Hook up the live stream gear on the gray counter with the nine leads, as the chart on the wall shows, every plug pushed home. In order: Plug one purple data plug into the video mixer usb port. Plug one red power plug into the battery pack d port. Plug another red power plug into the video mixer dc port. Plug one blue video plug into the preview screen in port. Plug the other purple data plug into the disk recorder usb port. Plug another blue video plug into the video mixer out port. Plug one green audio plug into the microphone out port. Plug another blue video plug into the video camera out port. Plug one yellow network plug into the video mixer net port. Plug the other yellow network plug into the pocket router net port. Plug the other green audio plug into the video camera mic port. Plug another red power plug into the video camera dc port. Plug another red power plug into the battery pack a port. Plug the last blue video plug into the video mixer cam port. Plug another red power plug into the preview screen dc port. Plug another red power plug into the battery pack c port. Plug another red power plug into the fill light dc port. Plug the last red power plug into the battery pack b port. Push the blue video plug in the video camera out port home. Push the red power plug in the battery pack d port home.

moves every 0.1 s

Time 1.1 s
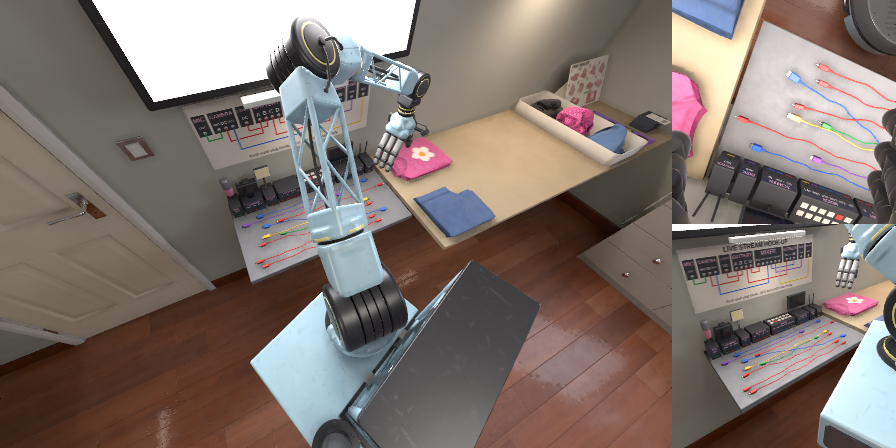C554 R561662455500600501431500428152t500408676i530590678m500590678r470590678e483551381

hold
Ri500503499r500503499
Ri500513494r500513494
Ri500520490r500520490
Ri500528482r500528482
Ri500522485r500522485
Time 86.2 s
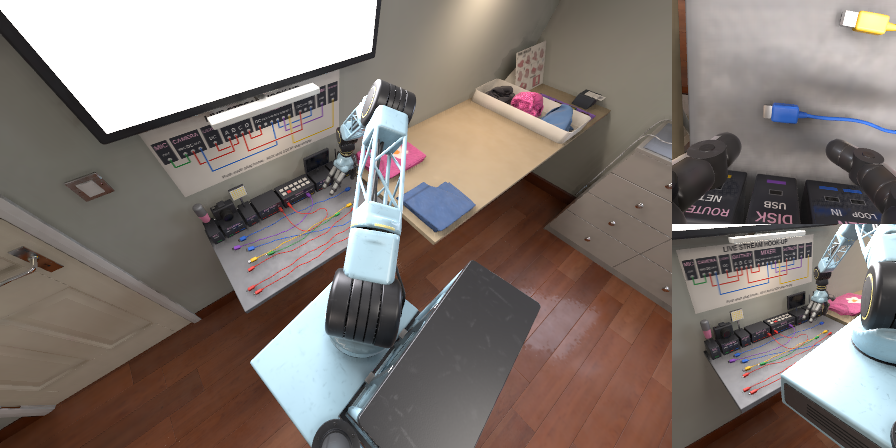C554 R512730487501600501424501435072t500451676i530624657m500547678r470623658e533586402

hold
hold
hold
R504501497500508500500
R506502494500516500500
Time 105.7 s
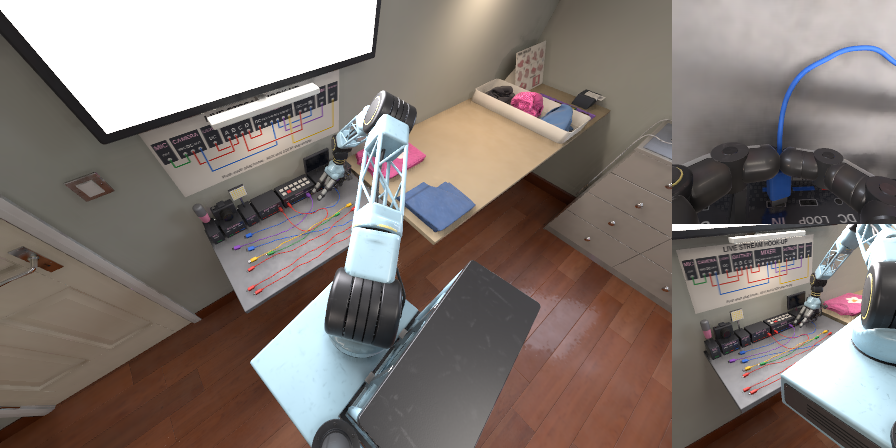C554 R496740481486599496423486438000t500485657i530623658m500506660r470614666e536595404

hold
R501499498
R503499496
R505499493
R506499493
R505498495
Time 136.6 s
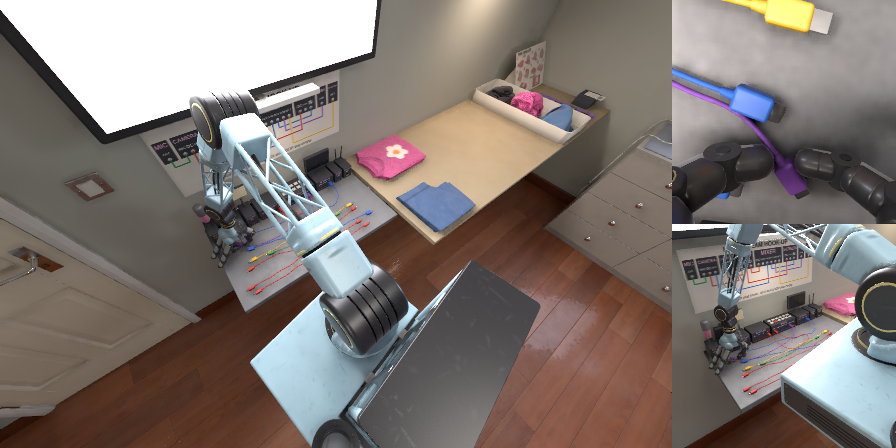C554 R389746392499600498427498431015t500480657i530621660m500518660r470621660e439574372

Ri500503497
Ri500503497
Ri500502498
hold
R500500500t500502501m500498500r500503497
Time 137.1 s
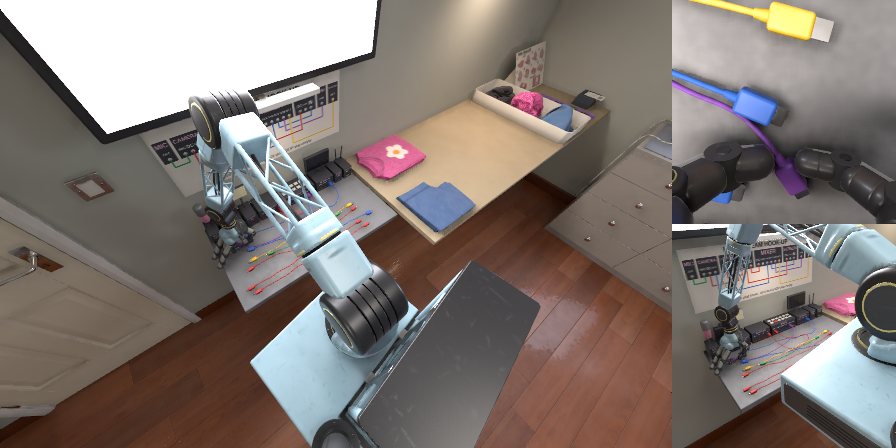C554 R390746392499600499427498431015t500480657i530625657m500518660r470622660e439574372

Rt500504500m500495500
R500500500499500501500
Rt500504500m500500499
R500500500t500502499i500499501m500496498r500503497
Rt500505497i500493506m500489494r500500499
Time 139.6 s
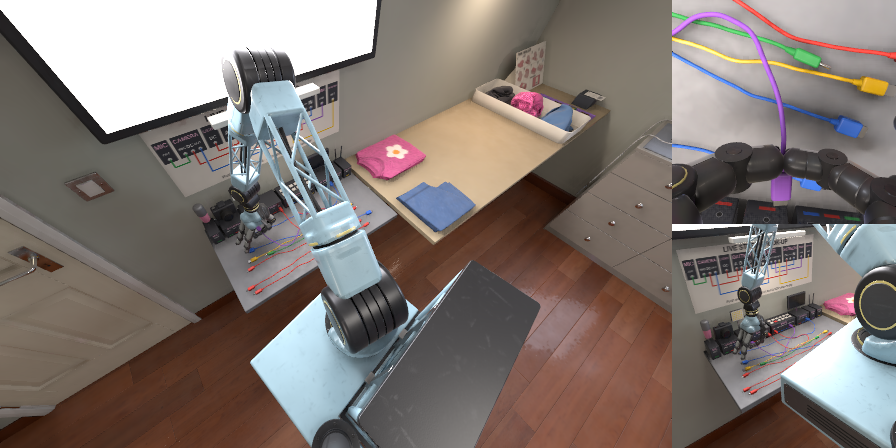C554 R418728401498600499427498432000t500488657i530597675m500509659r470604673e461556375

R556495522500501500500i500496501
R555497524500501500500
R555498525501501500500
R554499527501501500500
R553500529501501500500
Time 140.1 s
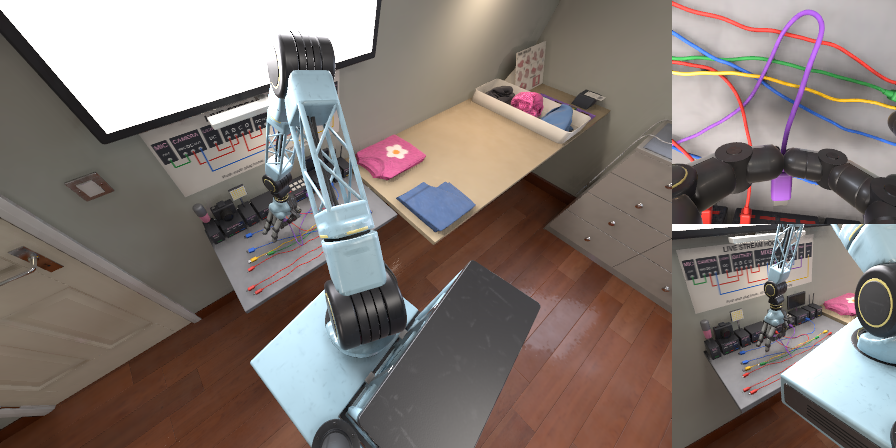C554 R446727413497600500426498433000t500488657i530594676m500509659r470603673e481553382

R553501530501502500500
R552502531
R550502532501501501500
R549503535501501501500
R549503536501501501500
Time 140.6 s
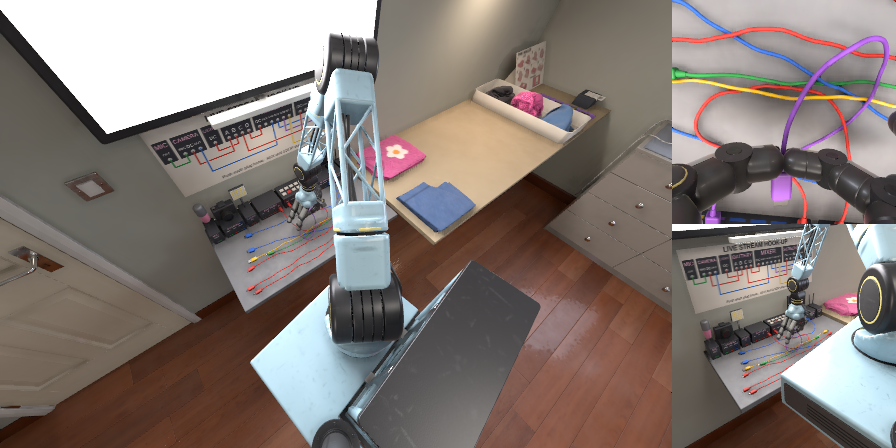C554 R471728430496600501425498434000t500488657i530594676m500509659r470603673e504555388

R547504538
R545503540501501501500
R543504542
R542504544502501500500
R539504545502501500500
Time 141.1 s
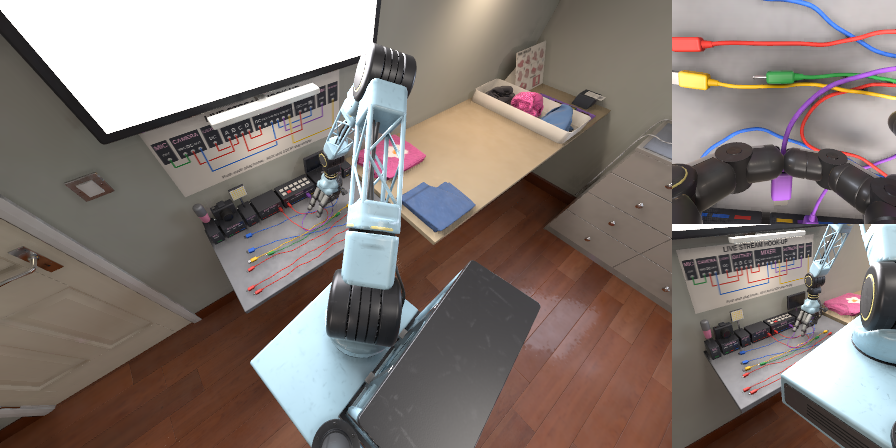C554 R494730451496600503424498435000t500488657i530594676m500509659r470603673e526564393

R537504547
R535506549501501500500
R532508551
R526509550
R520510548
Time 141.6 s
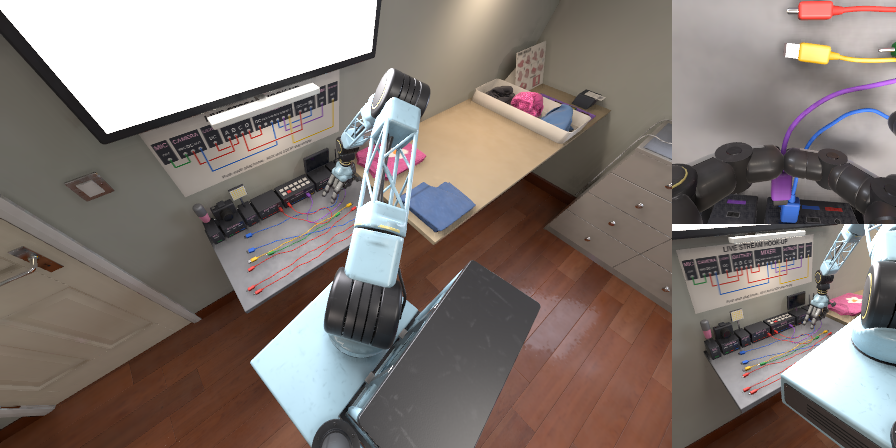C554 R510733475496600503423498436000t500488657i530594676m500509659r470603674e539579398

R514512541
R508512534
R503509522501500500500
hold
hold
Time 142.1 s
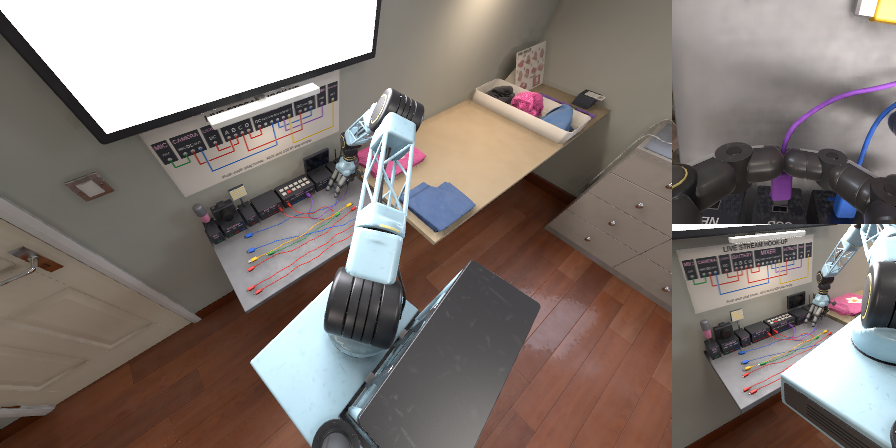C555 R513737487495600503423498436000t500488657i530594676m500509659r470603674e540592402

hold
hold
R497504503499500504500t500508496i500499501m500488494r500504497
R495508506497500507500t500505498m500493497
R497508505
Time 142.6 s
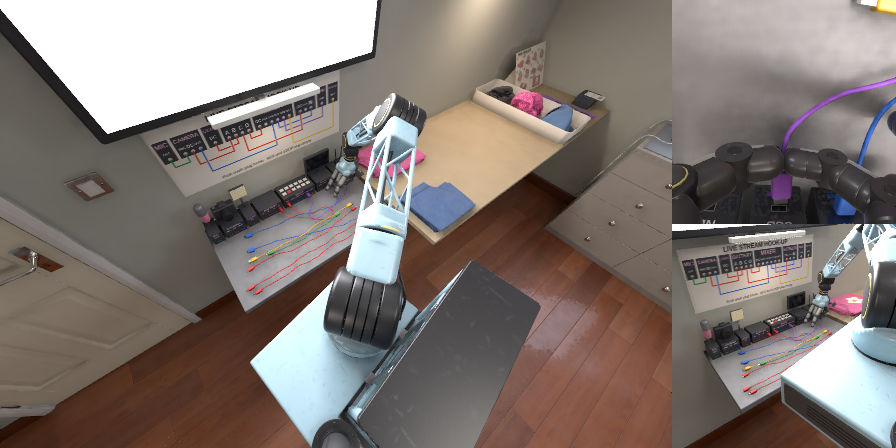C554 R512739489490599501423493436000t500488658i530594677m500509660r470601674e542596402

Rt500503499i500504498m500496498r500508495
Rt500503498i500508496r500511493
Ri500511495r500512492
Rt500503498i500509496m500495497
Rt500504498i500504498m500494497r500504497
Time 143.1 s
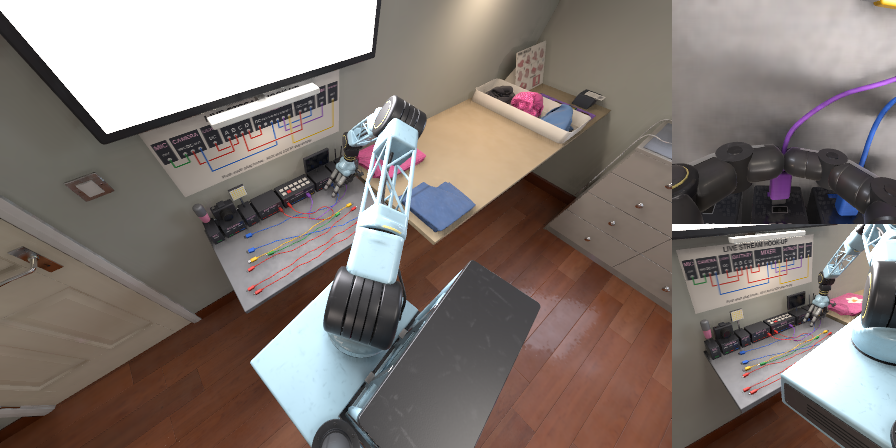C555 R512740489489599501423492436000t500488658i530604672m500509660r470611669e543598403

Ri500498501r500501499
R500499500499500500500t500505497i500496502m500493496
R499498500497500500500i500494503r500499500
R497498502496500500500
R495499505i500495502m500492496r500501499
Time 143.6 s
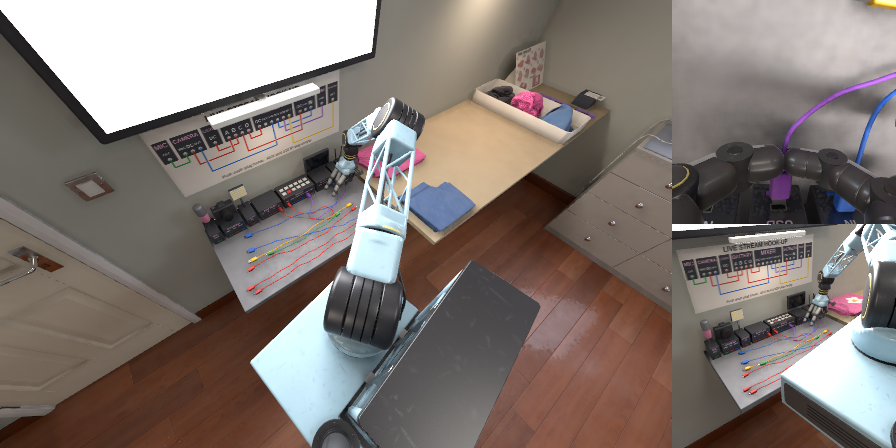C554 R511739489489599497423490436000t500488658i530599675m500509660r470604673e543599403

R495500506
R497500503i500497501
hold
Rt500506496m500490494
Rt500508495m500488493
Rt500509495m500486492
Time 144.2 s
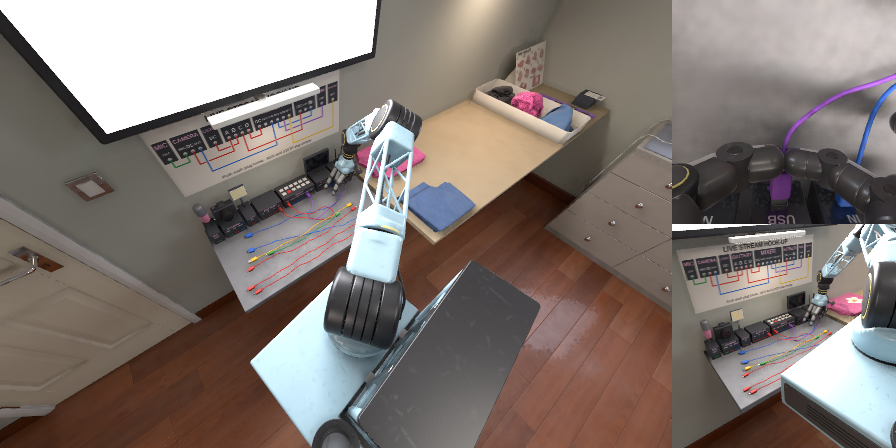C554 R510739491489599497423490437000t500488658i530595676m500509660r470603673e541601404

R497499502500499500500t500509494m500485491
R494498504t500510494i500501500
R493498505m500484490
R492498506t500511493m500483489
R492498506
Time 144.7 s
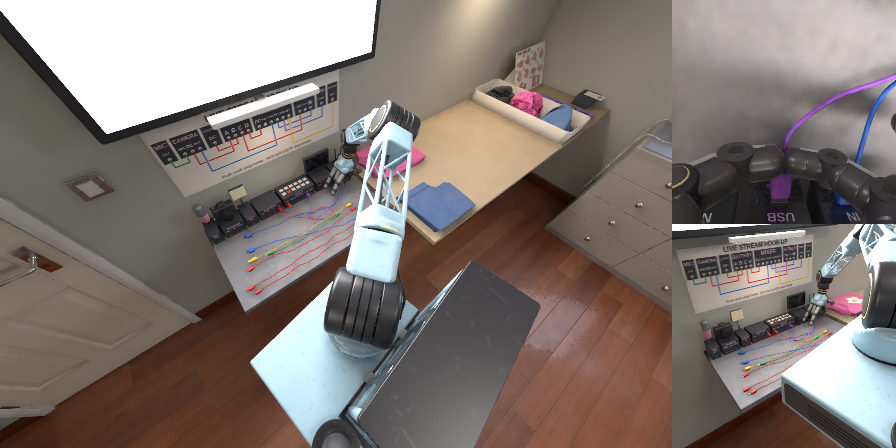C554 R509739491490599496424489436000t500489658i530596676m500509660r470603673e540602404

R492498506i500498501
R492498507
hold
R493498506
R492498507
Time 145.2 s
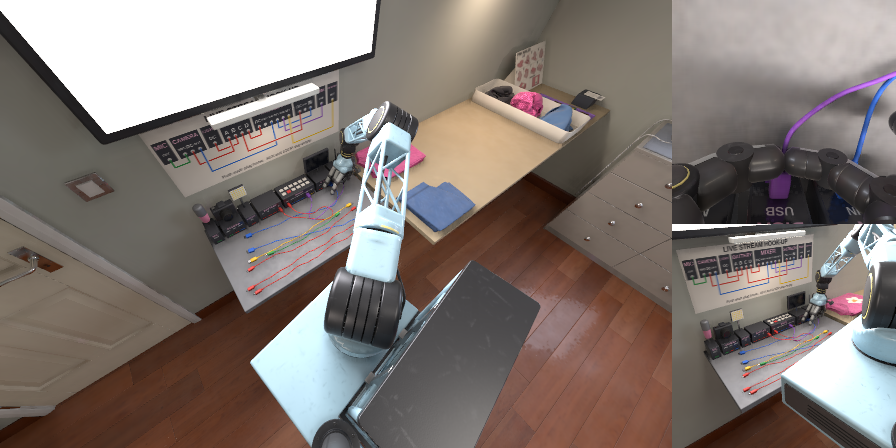C554 R508739492490599496424489436000t500489658i530595676m500509660r470603673e539603405

hold
hold
R495498503
R498498500
R499498498
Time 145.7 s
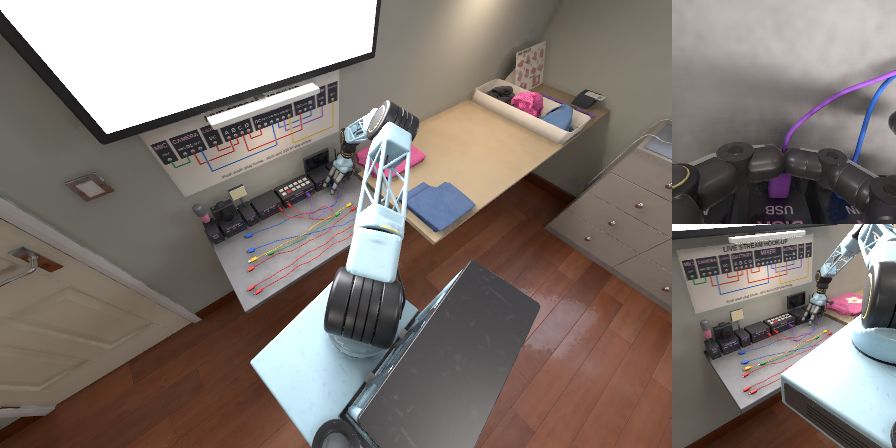C555 R508739492489599497424490436000t500489658i530595676m500509660r470603673e540602404

R500499497
R500499497
hold
R501499498
hold
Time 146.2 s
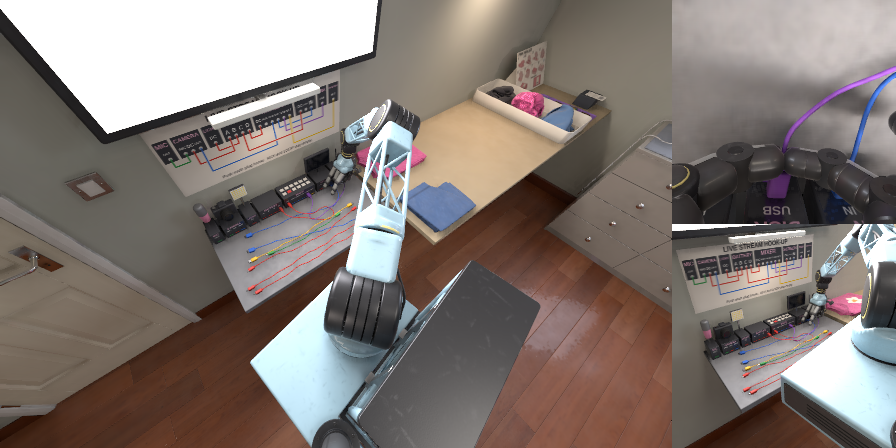C555 R509739491489599497424490436000t500489658i530595676m500509660r470603673e540601404

hold
R500500500 B500500500
hold
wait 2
R500499499r500503498
Rt500508494i500505498m500487491r500508495
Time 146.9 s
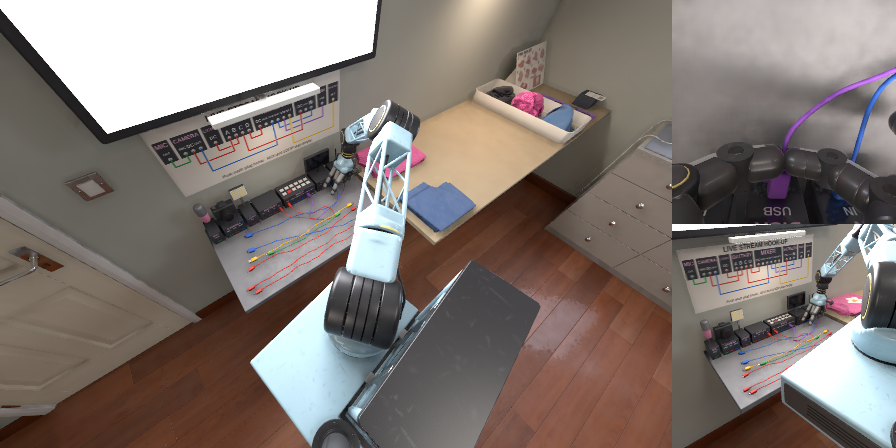C555 R509739491489599496424490436000t500489658i530595676m500509660r470603674e540601404

R501499498t500501497i500517491m500496496r500509494
R502499498t500494500i500517491m500506500r500516488
Rt500492500i500525483m500509500r500511492
R501500499t500492500m500510501r500510492
Rt500495500i500509492m500506501
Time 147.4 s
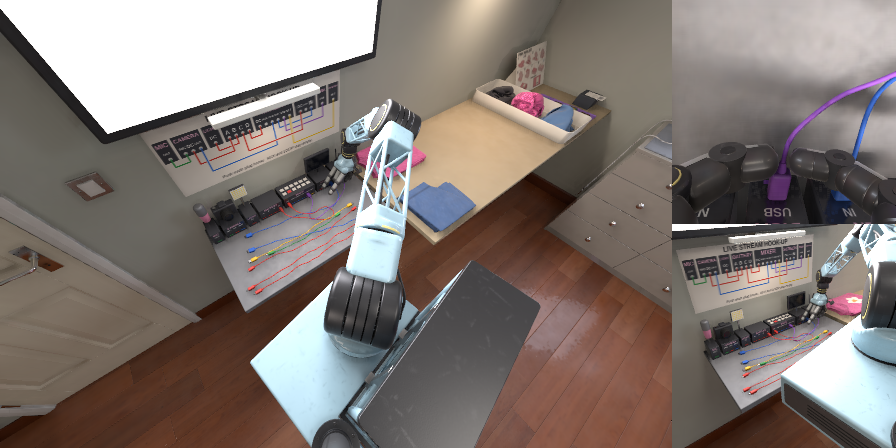C554 R509738491489599497424490436010t500482658i530620661m500516660r470615666e541601404

Rt500498500i500504496m500502500r500505496
Ri500504496m500499500r500506495
R500499499i500505496m500499500r500505496
R500498499r500505496
R501495498i500505496r500505496
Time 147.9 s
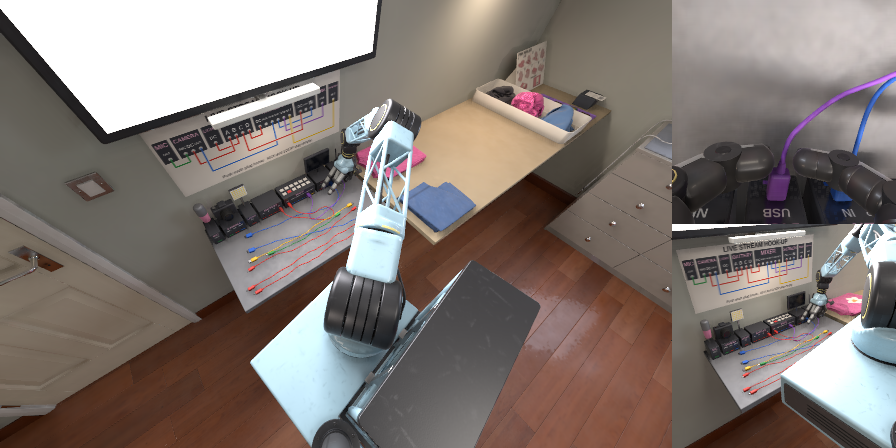C555 R509738491489599497424490436013t500480658i530623659m500517660r470618663e541600404

R502490497t500501500i500502498r500505496
R503485496r500505495
R504480495
R504484495i500502498r500504496
hold
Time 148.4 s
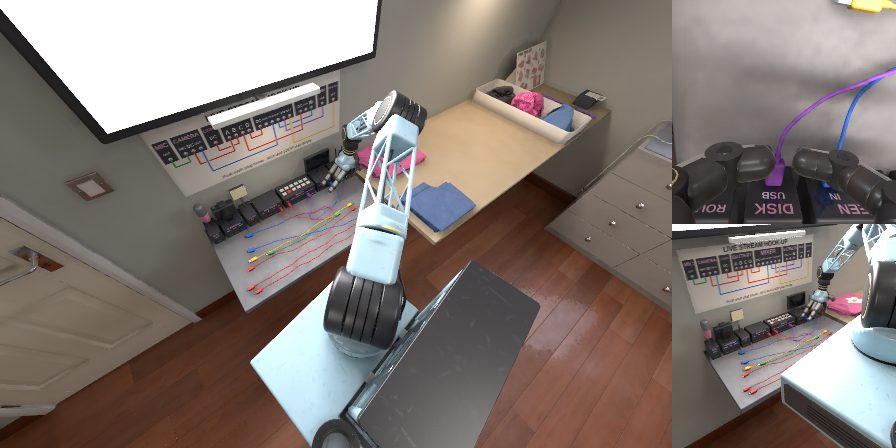C554 R511731489489599497424490436012t500481658i530623659m500517660r470620661e543593402

hold
hold
Rr500505496
R496498497t500497500m500503500
R484495489t500494500m500506500
